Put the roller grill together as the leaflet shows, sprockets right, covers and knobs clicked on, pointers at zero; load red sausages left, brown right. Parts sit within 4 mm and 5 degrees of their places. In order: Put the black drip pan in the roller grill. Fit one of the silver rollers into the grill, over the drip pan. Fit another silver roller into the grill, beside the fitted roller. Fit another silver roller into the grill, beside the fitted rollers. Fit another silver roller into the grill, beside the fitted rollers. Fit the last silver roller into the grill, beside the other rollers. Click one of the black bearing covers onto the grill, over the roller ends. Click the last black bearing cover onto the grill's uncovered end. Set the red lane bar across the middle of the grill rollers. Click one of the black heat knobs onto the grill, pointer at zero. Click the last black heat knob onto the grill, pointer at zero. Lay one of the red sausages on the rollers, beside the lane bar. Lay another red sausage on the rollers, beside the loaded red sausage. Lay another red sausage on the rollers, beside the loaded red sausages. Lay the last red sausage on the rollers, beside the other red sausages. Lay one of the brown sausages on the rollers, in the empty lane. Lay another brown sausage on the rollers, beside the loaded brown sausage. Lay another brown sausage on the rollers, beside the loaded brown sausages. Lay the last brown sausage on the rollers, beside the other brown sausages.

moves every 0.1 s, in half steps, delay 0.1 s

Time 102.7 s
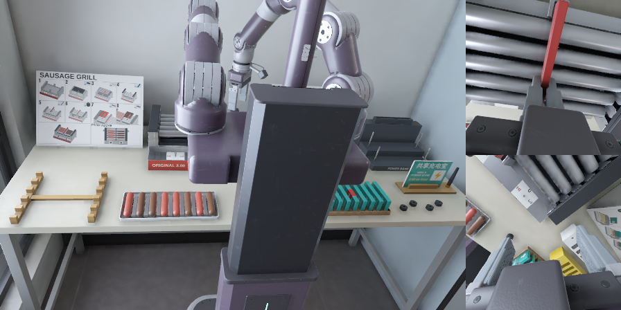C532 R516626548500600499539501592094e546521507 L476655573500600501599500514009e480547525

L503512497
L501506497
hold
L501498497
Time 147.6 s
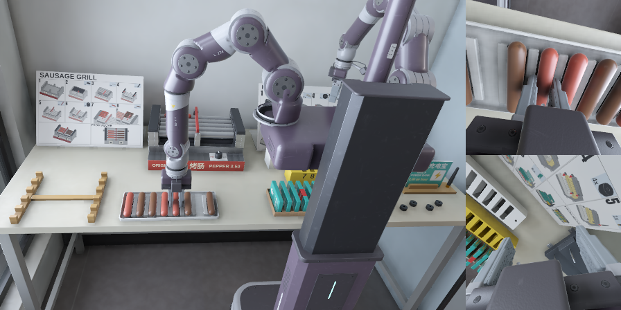C532 R619626591500600500539500592094e625521541 L468690473499600500401499484021e478564473

hold
hold
L503470497
L503442501
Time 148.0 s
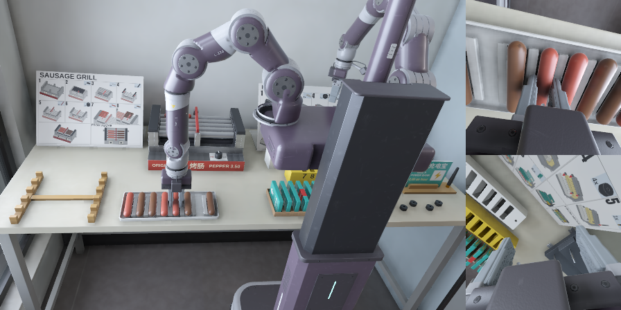C532 R619626591500600500539500592094e625521541 L468690474499600500401499484021e478562473

L498428520500510500500
L497432543500520500500
L493436565500530500500
Re500502500 L489442579500536500500e486444569
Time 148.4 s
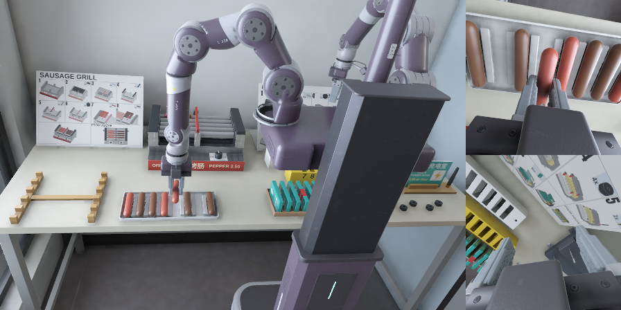C532 R619626591500600500539500592094e625521541 L467676480498600500400498493021e479549480

Re500504500 L489446585500540500500e480448576
L492448587500542500500
L493450584500540500500
L495448583501540497500
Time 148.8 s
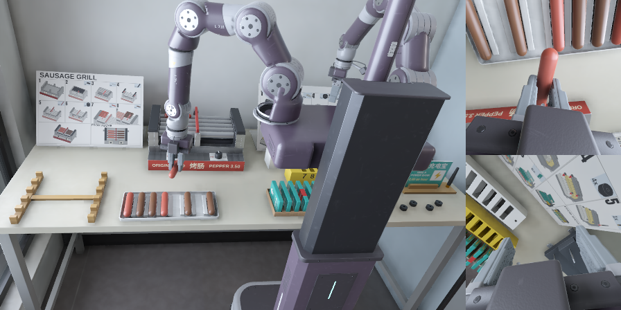C532 R619626591500600500539500592094e625521541 L465664498498600500402498522021e479538494

L494448586501540497500
L492446587502540499500
L489446585502540499500
L489448585502540499500
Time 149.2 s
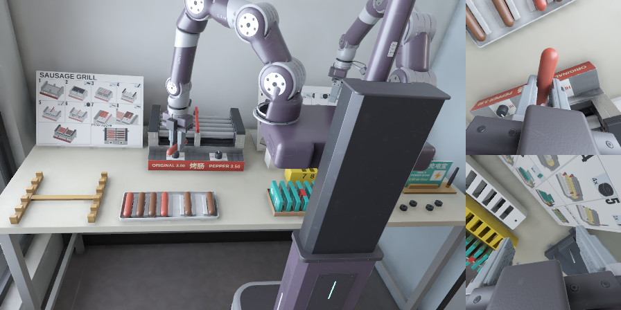C532 R619626591500600500539500592094e625521541 L463654516498600500413499548021e485530504

L488462588502540499500
L487478586500540500500
L489492585500540500500
L489496585502540499500
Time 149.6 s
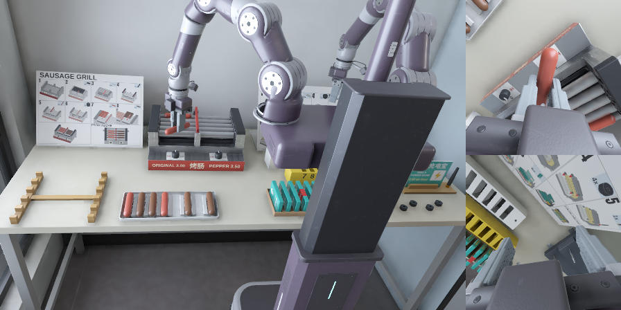C532 R619626591500600500539500592094e625521541 L461647534499600500430499571021e489531513

L489498585502540499500
L487496586502540499500
L489498583502540499500
L489498583502540499500
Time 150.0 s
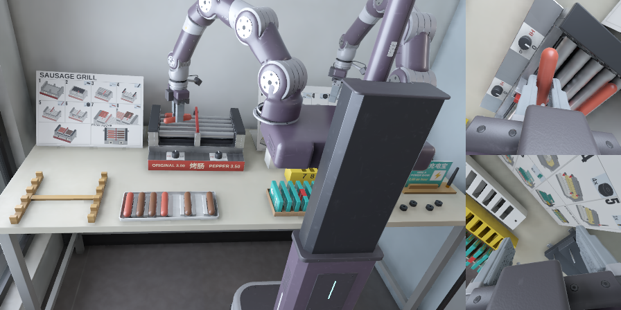C532 R619626591500600500539500592094e625521541 L458647552500600500453499588021e490538521

L489498583501540502500
L490498581501536502500
L493502563503528501500
L494506542502520499500
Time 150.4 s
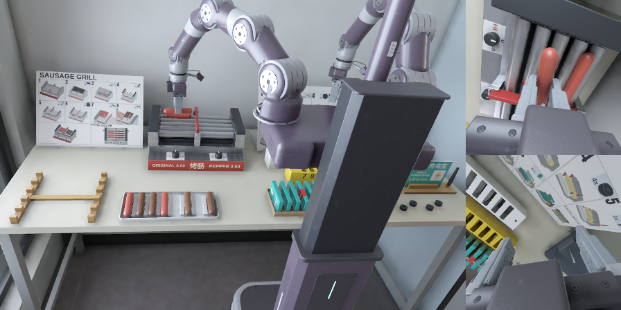C532 R619626591500600500539500592094e625521541 L456647570500600500479500598021e491547528

L498504520502512499500
hold
hold
hold
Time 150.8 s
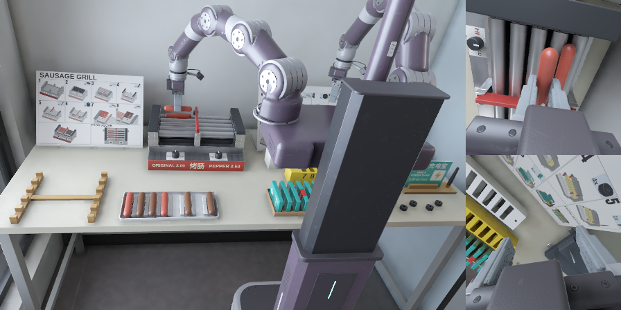C532 R619626591500600500539500592094e625521541 L455648574500600501486499599021e491550530

hold
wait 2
L502496499
L504496499
hold
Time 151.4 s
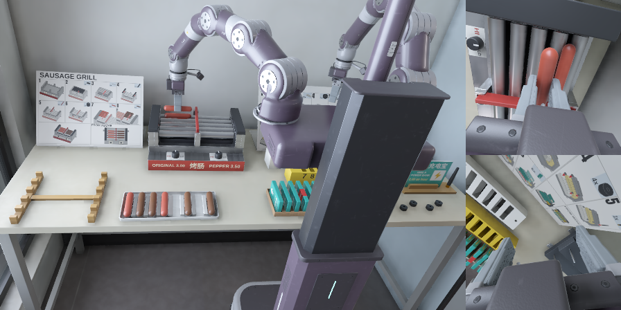C532 R619626591500600500539500592094e625521541 L456648574500600501486499599021e491550530

hold
hold
L501518497501500502500
L501538497
L501544497
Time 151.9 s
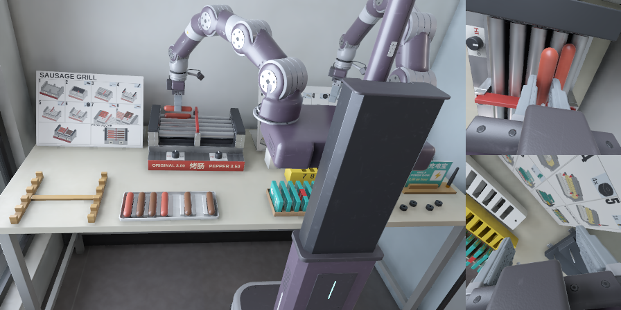C532 R619626591500600500539500592094e625521541 L456651574499600501486499599021e490552530

L501538497
L501532497
L501528497
L501516497
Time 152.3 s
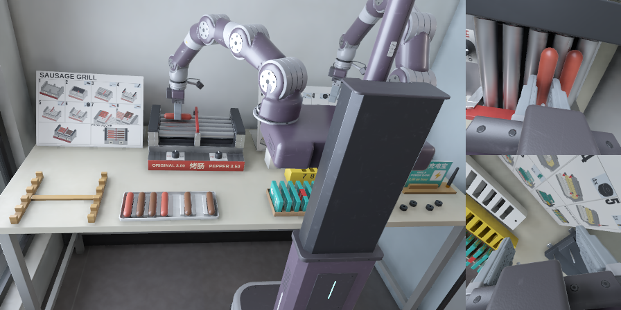C532 R619626591500600500539500592094e625521541 L455659574499600501486499599021e490559531

hold
hold
hold
L504496499500500500506
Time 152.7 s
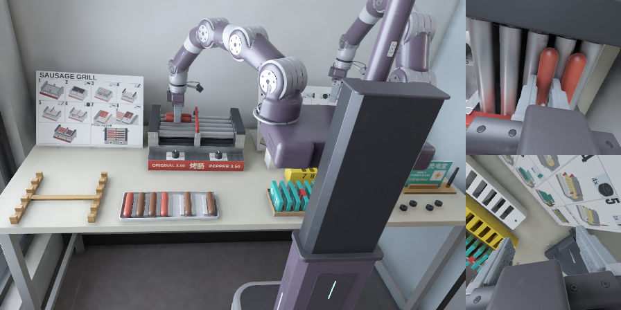C532 R619626591500600500539500592094e625521541 L455661574499600501486499599021e489559531

hold
hold
hold
L501484497
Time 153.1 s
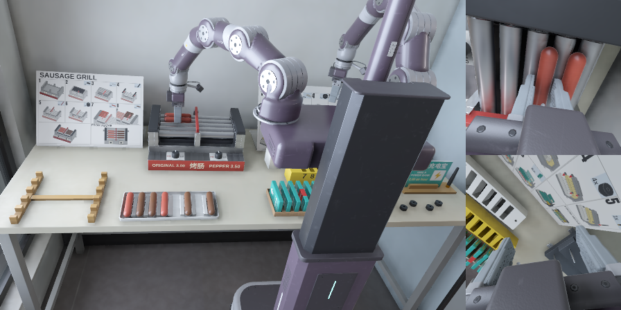C532 R619626591500600500539500592094e625521541 L455661574499600501486499599027e490559531

L501458497
L503440484500506500503
L505442463500516500500
L507460437500526500500
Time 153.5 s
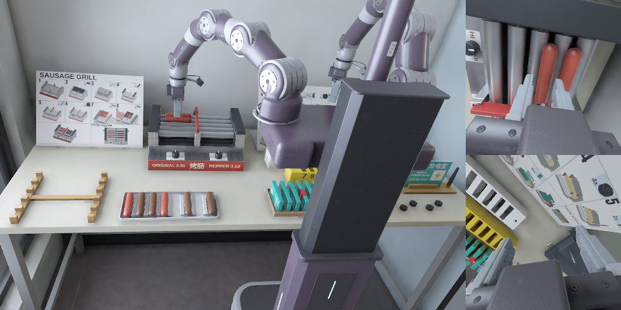C532 R619626591500600500539500592094e625521541 L456651570499600501491498600030e490549529

L506480420500534500500
L508494412498536501500
L508498407497538499500
L507498410497538499500
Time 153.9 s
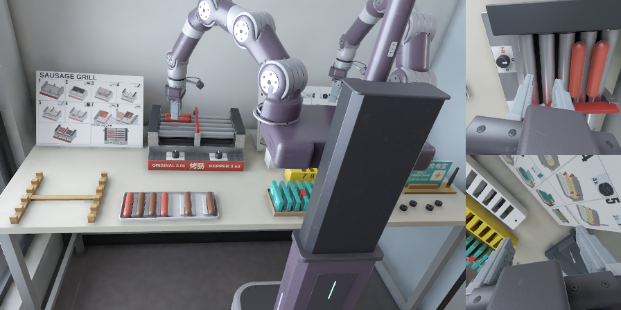C532 R619626591500600500539500592094e625521541 L456649553499600502516499599030e489539520

L507498410498538501500
L508500407498538501500
L508498405498540501500
L508506407498538501500
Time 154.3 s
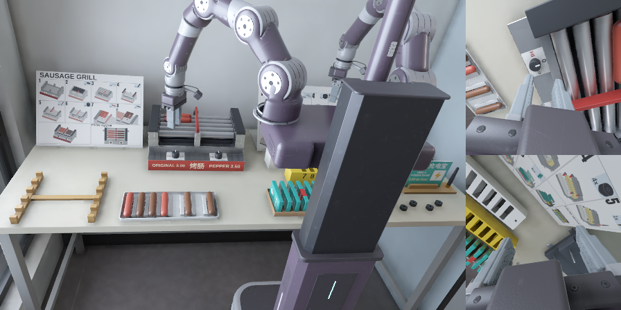C532 R619626591500600500539500592094e625521541 L457649534499600501543499590030e487533511

L508520407498538501500
L509530409497538499500
L507534408497538499500
L507534408498538501500
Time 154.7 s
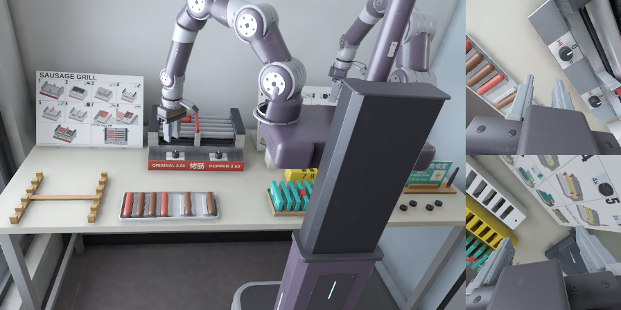C532 R619626591500600500539500592094e625521541 L457655516499600501566500575030e482534502

L508536407498538501500
L508536407498538501500
L507534408498538501500
L507534408498538501500
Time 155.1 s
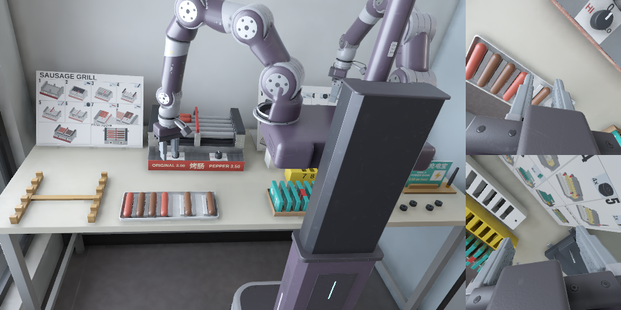C532 R619626591500600500539500592094e625521541 L458663497499600500584501554030e476538491

L508534407498538501500
L507534410498538501500
L505534410500538500500
L503528422500534500500
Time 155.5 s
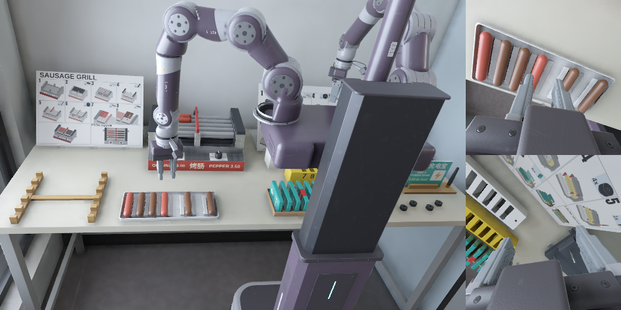C532 R619626591500600500539500592094e625521541 L459670478499600500596501529030e470544477

L502522434498526501500
L499512458498516501500
L500502479498508501500
hold
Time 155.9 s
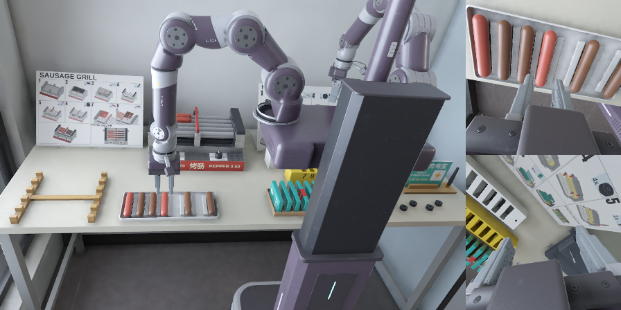C532 R619626591500600500539500592094e625521541 L460674468499600500599501516030e470548469

L497498499
hold
hold
L500524513
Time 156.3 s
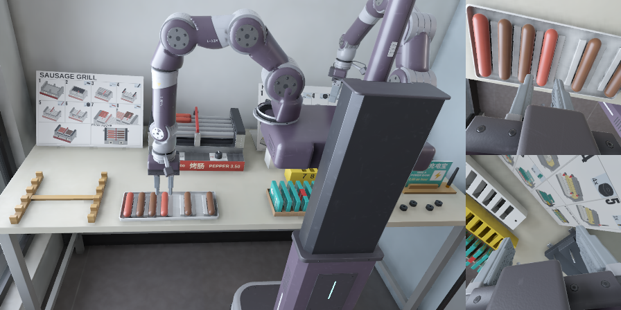C532 R619626591500600500539500592094e625521541 L459674468499600499599501516030e471548469

L497550524503500501500
L498562521
L499558511
L503548503
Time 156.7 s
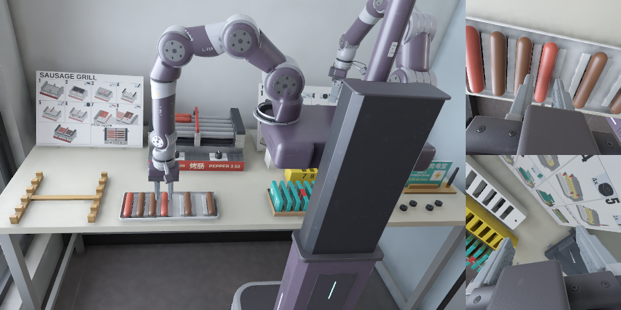C532 R619626591500600500539500592094e625521541 L458686473499600500599501516030e469560472

L502534499
L501516497
L501504497
hold
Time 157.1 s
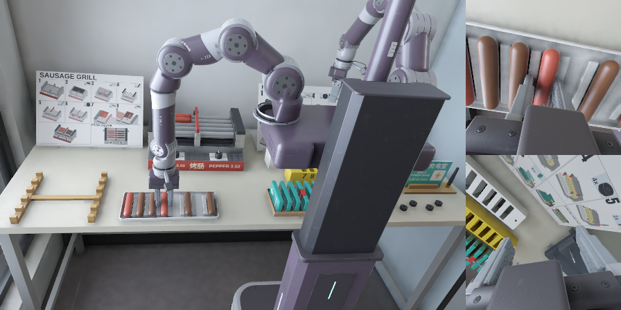C532 R619626591500600500539500592094e625521541 L458690473499600500599501516030e469564472

hold
hold
L502500499500500500488
hold
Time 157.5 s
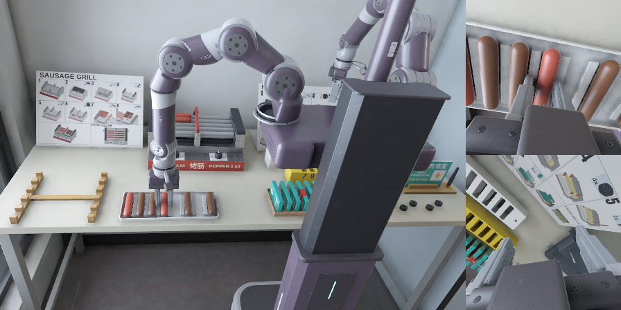C532 R619626591500600500539500592094e625521541 L458690473499600500599501516022e469564472

hold
hold
hold
hold
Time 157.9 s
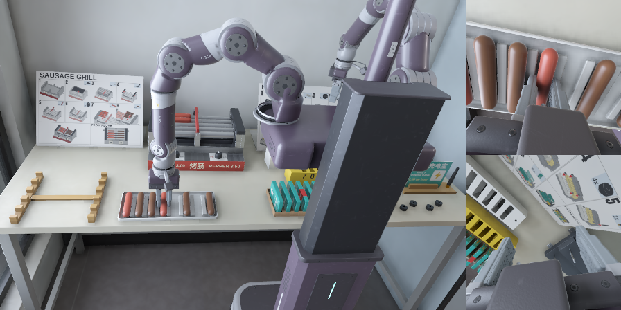C532 R619626591500600500539500592094e625521541 L458690473499600500599501516021e469564472

hold
hold
hold
L501474497
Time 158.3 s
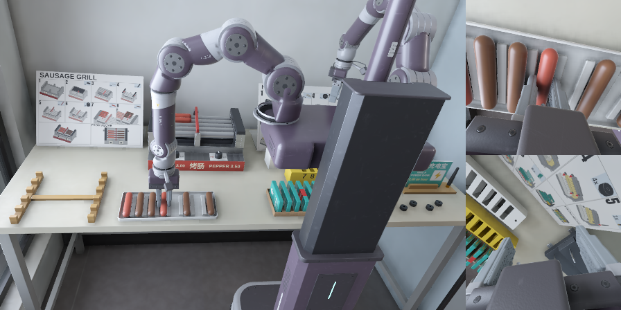C532 R619626591500600500539500592094e625521541 L458690473499600500599501516021e469564472

L503446501500498500500
L501430516500490500500
L503430537500482500500
L502438558500472500500
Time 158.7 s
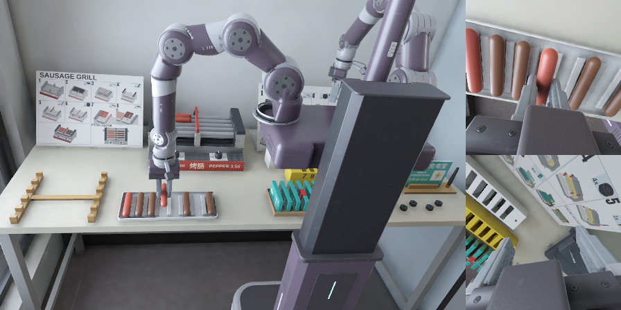C532 R619626591500600500539500592094e625521541 L458678476499600500597501523021e470552475

Re500502500 L500446573500464500500e497448564
L502450579502462499500
L502452579502462499500
L502452579502460499500
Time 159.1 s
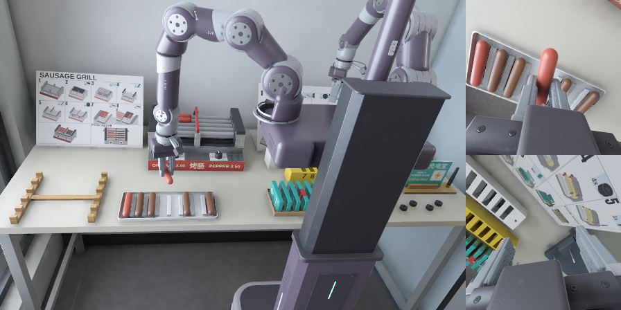C532 R619626591500600500539500592094e625521541 L458667492499600500588501548021e472542489

L500450580502460499500
L500448580500462500500
L500448580500462500500
L498448580502460499500
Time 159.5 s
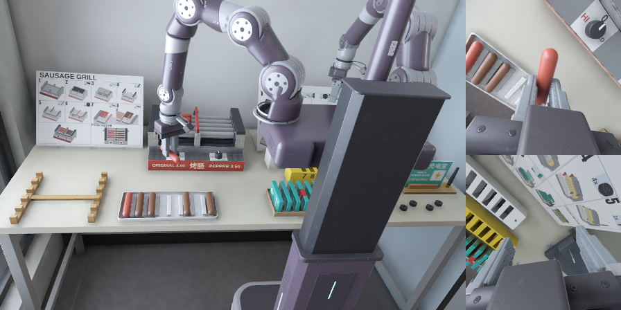C532 R619626591500600500539500592094e625521541 L458657509498600500571502570021e478534500

L497452578504460499500
L498456580502462499500
L498464580502462499500
L497476578502462499500
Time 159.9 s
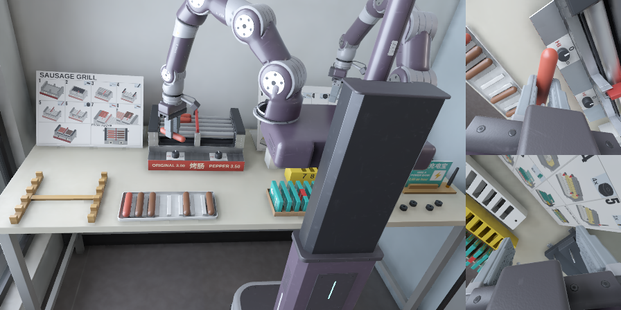C532 R619626591500600500539500592094e625521541 L458649526499600500549501587021e484530508

L498486580502460499500
L500494580502460499500
L497496578502462499500
L497496578502462499500
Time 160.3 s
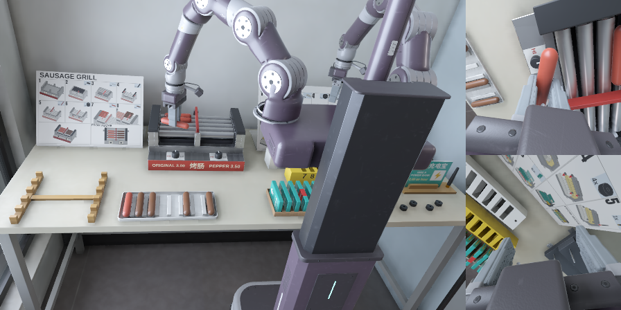C532 R619626591500600500539500592094e625521541 L457647543499600500522500598021e487533516

L497496578503462501500
L499496578503462501500
L498498574503464501500
L499502557503470501500
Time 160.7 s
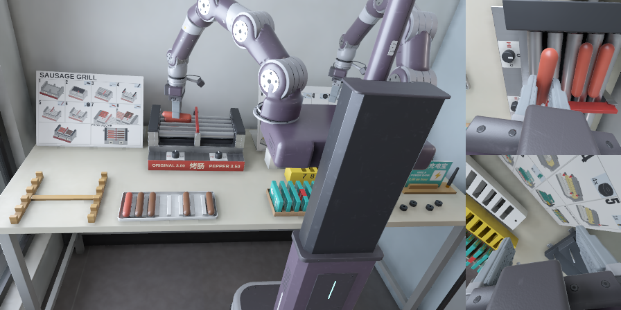C532 R619626591500600500539500592094e625521541 L457647559499600501495499600021e489539524

L499506538500480500500
L500504519500490500500
hold
L504496499503500501500
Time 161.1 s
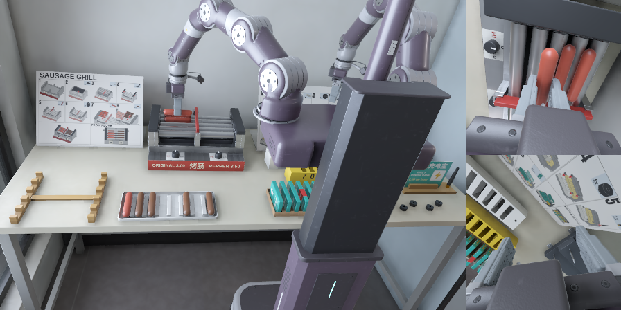C532 R619626591500600500539500592094e625521541 L456648565500600500485500599021e490543527

L503496497
hold
hold
Re501510496 L502500499
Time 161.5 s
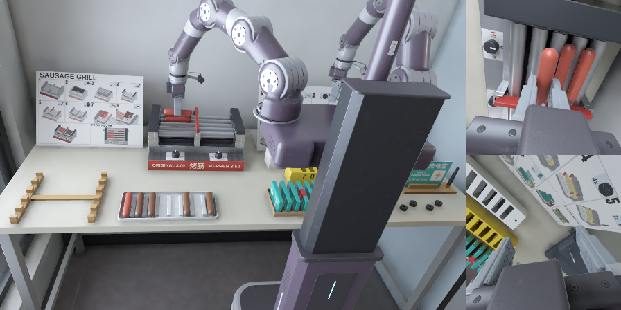C532 R619626591500600500539500592094e625521541 L457648565499600501485499599021e490543526

L501518497
L501536497500502500500
L501542497502502499500
L503540497
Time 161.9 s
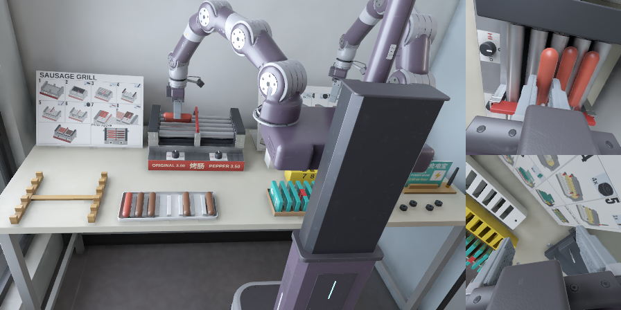C532 R619626591500600500539500592094e625522540 L456655565500600501486499599021e489548527

L502532499
L502526499500500500500
L503516497
L503504497
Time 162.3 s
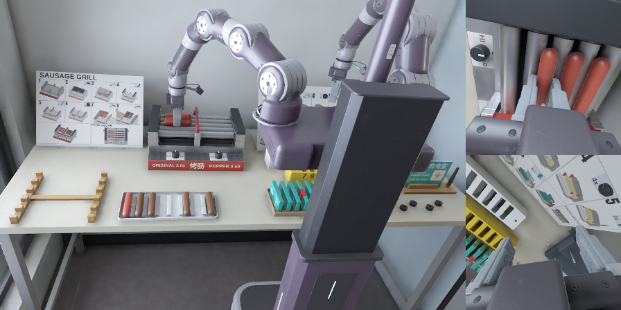C532 R619626591500600500539500592094e625522540 L456661565500600501486499599021e488553528

hold
hold
L502496499500500500506
hold
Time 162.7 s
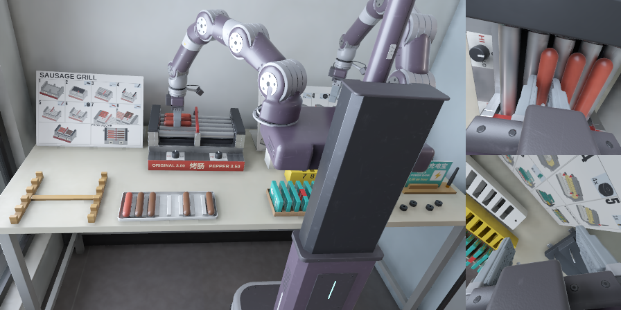C532 R619626591500600500539500592094e625522540 L456661565500600501486499599027e488553528

L501498497
hold
L503484497
L504456499
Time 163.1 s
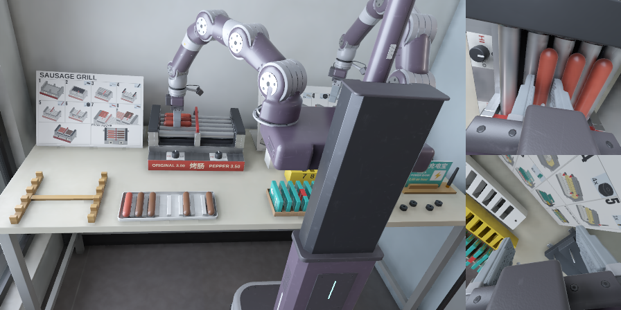C532 R619626591500600500539500592094e625522540 L456660565500600501486499599027e488552528

L500440485501506502503
L494444462500516500500
L487460439500526500500
L482480424500532500500
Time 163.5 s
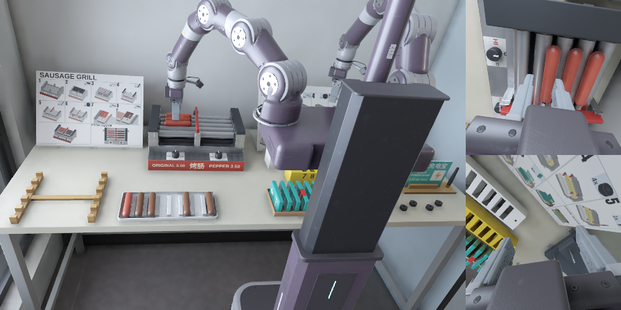C532 R619626591500600500539500592094e625522540 L455650558499600502497498600030e488542523

L482494416498536501500
L481498412498538501500
L482500411498538501500
L481498414498538501500
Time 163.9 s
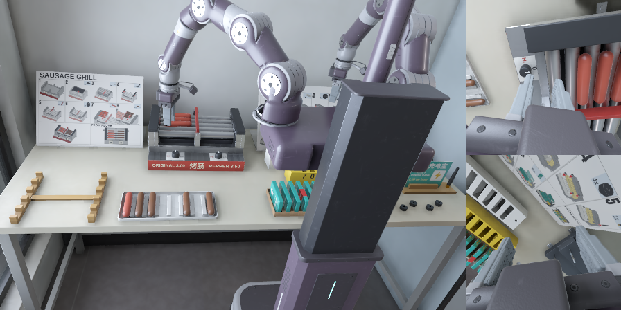C532 R619626591500600500539500592094e625522540 L450649541499600502523498597030e484537513

L482504411498538501500
L481512412500538500500
L481522412500538500500
L480526410498538501500
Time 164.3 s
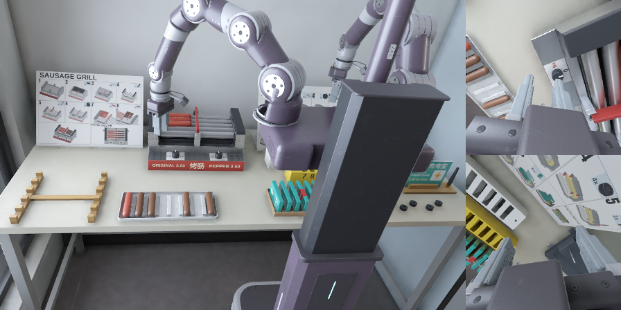C532 R619626591500600500539500592094e625522540 L446652525499600502546498589030e480536506

L482528411498538501500
L481530414498538501500
L481530412499538503500
L481530414499538503500
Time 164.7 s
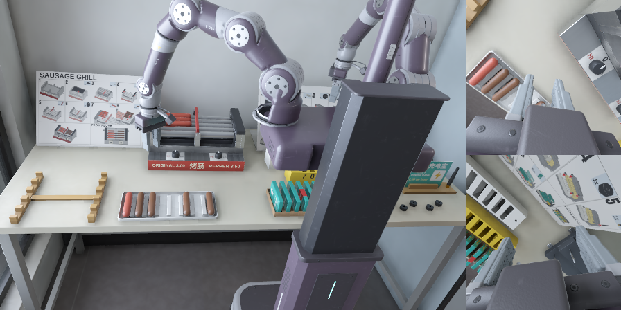C532 R619626591500600500539500592094e625522540 L440659504499600501571499570030e472541493

L483530413498538501500
L482530411498538501500
L480528410499538503500
L481530412499538503500
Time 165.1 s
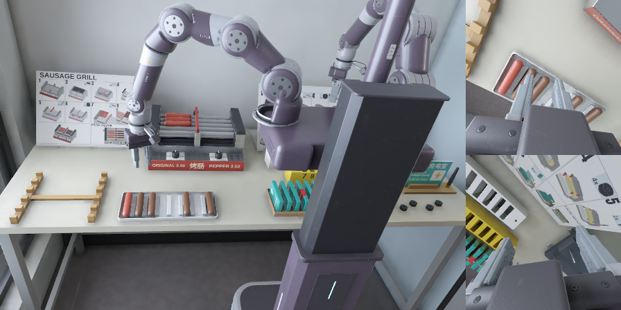C532 R619626591500600500539500592094e625522540 L436665486499600501588500548030e467546481

L481530412498538501500
L481528414498536501500
L484524423499532503500
L487520439499526503500
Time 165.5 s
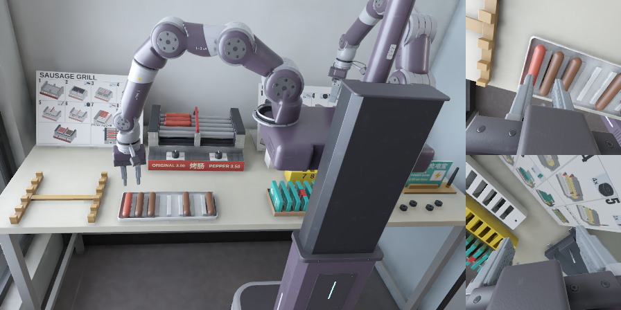C532 R619626591500600500539500592094e625522540 L431672469499600501597500523030e465553469

L494512460498516501500
hold
L501500496501502502500
hold
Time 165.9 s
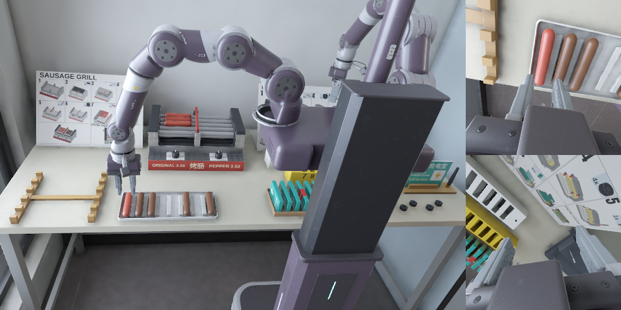C532 R619626591500600500539500592094e625522540 L430674464499600501599501516030e464555466

hold
hold
L497522511498500501500
L495548523
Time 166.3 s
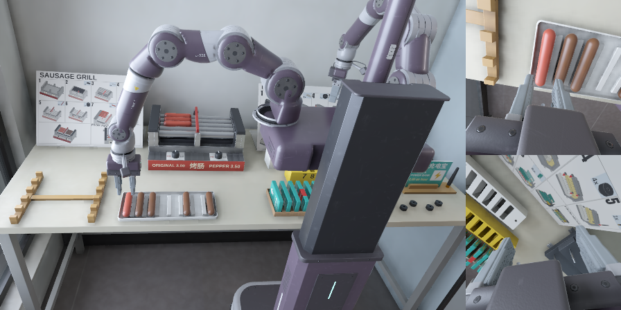C532 R619626591500600500539500592094e625522540 L430675465499600500599501516030e464557466

L496560520
L499554509500498500500
L501544502
L502534499
